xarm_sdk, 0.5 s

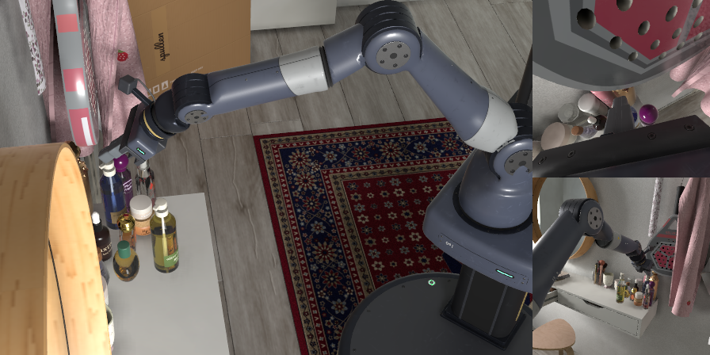R 531 -581 182, 37 -64 -67, -86 -51 1, 0. Camera 1314 312 1309, -58 -40 -71, -58 81 2
arm.set_servo_cartesian([530.6, -581.4, 181.9, 179.3, -47.8, -58.8])
arm.set_gripper_position(0)

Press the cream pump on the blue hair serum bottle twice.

arm.set_servo_cartesian([530.3, -582.5, 184.8, 179.3, -46.9, -58.8])
arm.set_gripper_position(9)
